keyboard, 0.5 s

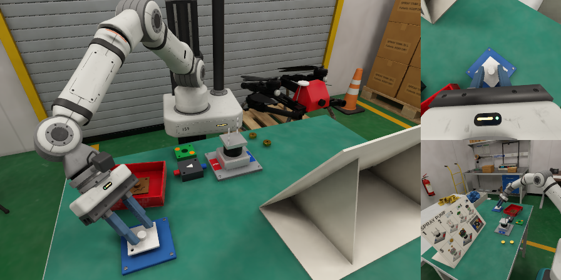R -147 403 297, 58 76 -29, -45 0 -89, 30. Camera 445, -1 55 83, 100 3 0

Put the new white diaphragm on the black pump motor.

> d2 f3 s1 x22
